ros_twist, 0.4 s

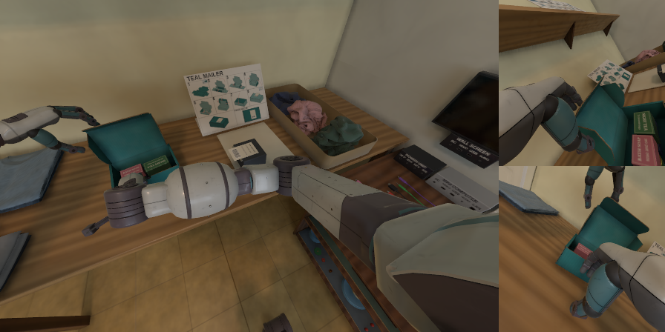R 658 185 56, 23 3 -97, 96 14 23, 71, tips 21 12 153, 30 104 154, 6 104 154. L 857 286 231, 34 -38 -86, -58 63 -52, 77, tips 21 -10 154, 30 -107 155, 6 -106 155. Base. Camera 218 -32 590, 59 -27 -76, -42 -91 0

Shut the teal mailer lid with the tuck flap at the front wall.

right_twist: {linear: {x: 0.048, y: -0.166, z: 0.118}, angular: {x: 0.16, y: 0.15, z: 0.03}}
right_gripper: {position: 0.080}
right_thumb: {thumb_x: 0.000, thumb_y: -0.003, thumb_z: 0.000}
right_index: {index_x: 0.000, index_y: 0.004, index_z: 0.000}
right_middle: {middle_x: 0.000, middle_y: 0.000, middle_z: 0.000}
left_twist: {linear: {x: -0.084, y: -0.033, z: -0.014}, angular: {x: -0.19, y: -0.14, z: -0.40}}
left_gripper: {position: 0.076}
left_thumb: {thumb_x: 0.000, thumb_y: 0.000, thumb_z: 0.000}
left_index: {index_x: -0.001, index_y: 0.002, index_z: -0.003}
left_middle: {middle_x: 0.000, middle_y: 0.000, middle_z: 0.000}
cmd_vel: {linear: {x: 0.000, y: 0.000}, angular: {z: 0.000}}
